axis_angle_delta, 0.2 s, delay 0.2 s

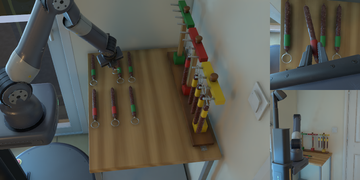R 424 293 88, 6 44 -89, 94 28 21, 17. Base. Camera 412 -746 1078, 8 65 -75, 99 -11 1

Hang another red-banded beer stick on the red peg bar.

position: 4.3 -1.6 3.1; rotation: -0.57 -0.59 0.57 17.1; gripper: 1.5
